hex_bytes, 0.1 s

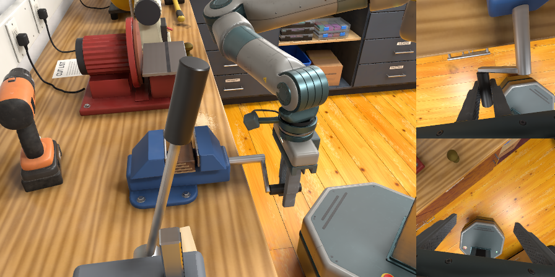R 147 301 1259, 0 100 0, 61 0 79, 128. L 155 560 554, 0 100 0, -13 0 99, 22. Camera 1396, -1 59 81, 100 2 0

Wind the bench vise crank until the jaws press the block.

80180480080080080100080181570A800800801DE5
